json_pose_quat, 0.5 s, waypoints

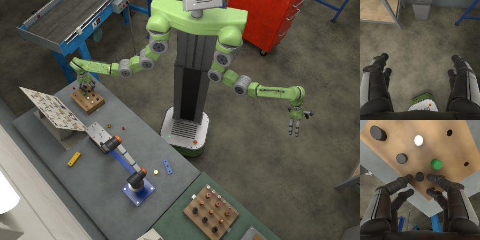R 210 -712 74, 0 0 -100, 34 -94 0, 28, tips 19 -22 146, 18 22 146, -18 22 146, -18 -22 146. L 269 718 262, 17 47 -87, 91 -42 -5, 126, tips 18 74 147, 18 -74 147, -18 -74 147, -18 74 147. Base. Camera 1137 137 1505, -50 -9 -86, -23 97 4
{"right": {"position": [0.210, -0.712, 0.074], "rotation": [0.001, -0.985, -0.174, 0.002], "gripper": 0.028, "thumb": [0.019, -0.022, 0.146], "index": [0.018, 0.022, 0.146], "middle": [-0.018, 0.022, 0.146], "ring": [-0.018, -0.022, 0.146]}, "left": {"position": [0.269, 0.718, 0.262], "rotation": [0.160, -0.816, -0.516, -0.204], "gripper": 0.126, "thumb": [0.018, 0.074, 0.147], "index": [0.018, -0.074, 0.147], "middle": [-0.018, -0.074, 0.147], "ring": [-0.018, 0.074, 0.147]}, "base": [0.000, 0.000, 0.000]}

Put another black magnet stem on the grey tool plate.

{"right": {"position": [0.210, -0.711, 0.072], "rotation": [0.001, -0.985, -0.174, -0.002], "gripper": 0.010, "thumb": [0.019, -0.013, 0.146], "index": [0.018, 0.012, 0.146], "middle": [-0.018, 0.014, 0.146], "ring": [-0.018, -0.014, 0.146]}, "left": {"position": [0.269, 0.717, 0.262], "rotation": [0.160, -0.816, -0.516, -0.203]}}
